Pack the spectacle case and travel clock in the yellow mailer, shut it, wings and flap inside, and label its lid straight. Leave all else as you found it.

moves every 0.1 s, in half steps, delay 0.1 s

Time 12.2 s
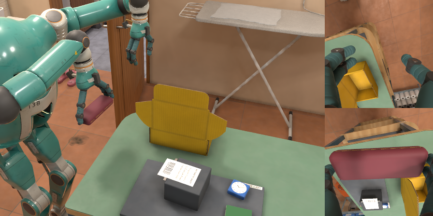C536 R446666474514599493543500590126t500416640i512583641m488582641e401620414 L482655543502600499564499577079t500548646i512452647m488452647e462625611

R503510499501500503500 Le501508494
L500506500
hold
hold
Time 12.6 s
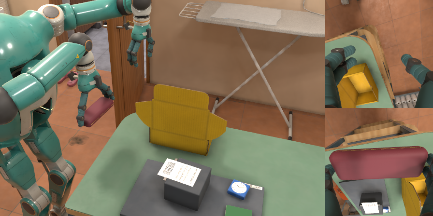C536 R447668474512599494543500590126t500416640i512583641m488582641e401622414 L482657543499600500564500577079t500548646i512452647m488452647e462626610

hold
B500501499
B500502498
B500504496
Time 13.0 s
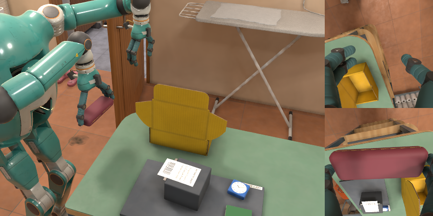C536 R446668473512599494543500590126t500416640i512583641m488582641e400622414 L482657543500600500564500577079t500548646i512452647m488452647e462626610

B500506495
B501508494
B501509493
B501510491
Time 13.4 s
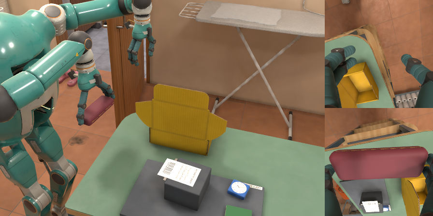C536 R447668475512599494544500590126t500416640i512583641m488582641e400622416 L484657543500600500565500576079t500548646i512452647m488452647e465626611

B501512490
B501513488
B501515487
R500498500 B501516486
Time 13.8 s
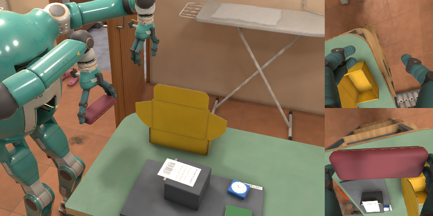C536 R448668476512599493547500588126t500416640i512583641m488582641e399622420 L487657544500600500568500574079t500548646i512452647m488452647e471626612

B501518485
B501519484
B502520482
B502522481
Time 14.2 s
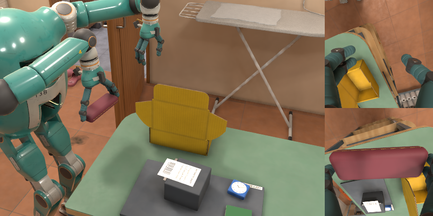C536 R450668479512599493551500586126t500416640i512583641m488582641e398622425 L492657544500600500571500570079t500548646i512452647m488452647e479626613

B502523480
B502524479
B502526478
B502527477
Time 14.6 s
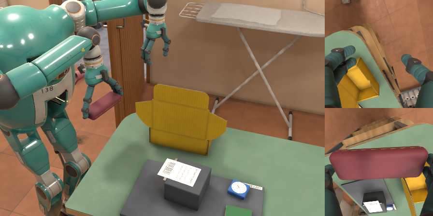C536 R452667482511599492557500582126t500416640i512583641m488582641e397622431 L498657545500600500575500566079t500548646i512452647m488452647e490626614

B502528476
B502529475
B503530474
B503531473
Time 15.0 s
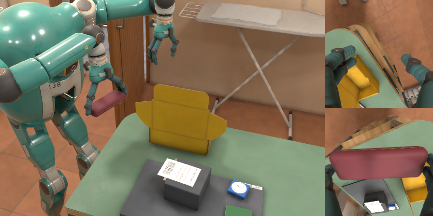C536 R455667485511599491562500578126t500416640i512583641m488582641e396622439 L505657545500600500580500560079t500548646i512452647m488452647e503626615

B503532472
B503533471
B503535470
B503535469
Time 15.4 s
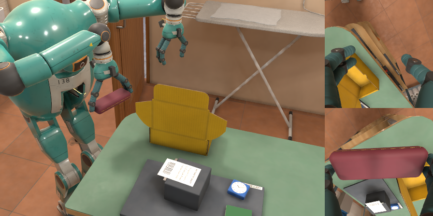C536 R459667489510599490569500572126t500416640i512583641m488582641e396622448 L514657544500600500585500553079t500548646i512452647m488452647e518626614

B503536469
B503537469
B503537468
B504538467
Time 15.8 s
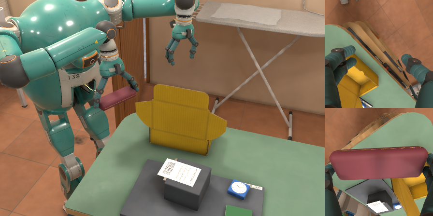C536 R463667493509599490575500566126t500416640i512583641m488582641e397622458 L524657542500600500589500545079t500548646i512452647m488452647e534626611

B504539466
B504539466
B504539466
B503540466
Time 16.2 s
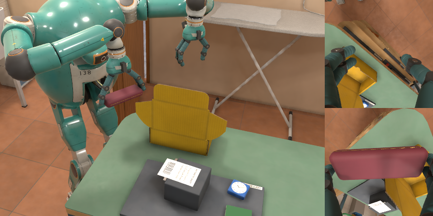C536 R469667496508599489582500558126t500416640i512583641m488582641e400622468 L534657539500600500593500536079t500548646i512452647m488452647e551626607

B503541465
B504541464
B504541464
B504541465
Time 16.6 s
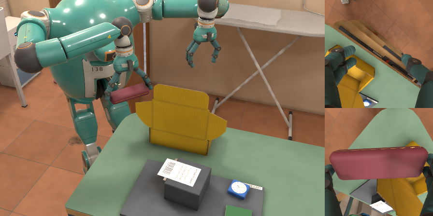C536 R474667500507599488587500549126t500416640i512583641m488582641e403622479 L544656536500600500597500525079t500548646i512452647m488452647e568626601

B504541465
B504541464
B504541464
B504541464
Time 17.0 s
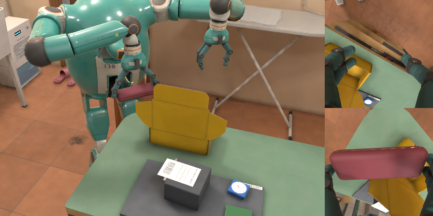C536 R481667502505599487592500539126t500416640i512583641m488582641e407622490 L553656530500600500599500515079t500548646i512452647m488452647e585626593

B504542464
B504542464
B504541465
B504540465
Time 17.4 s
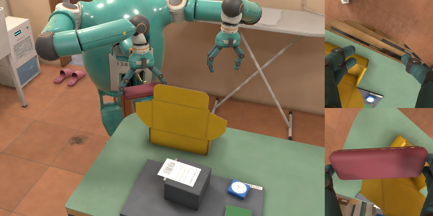C536 R487667504504599487596500529126t500416640i512583641m488582641e413622499 L563657524500600500600500504079t500548646i512452647m488452647e601626583

B503540465
B503540465
B504539466
B504539467
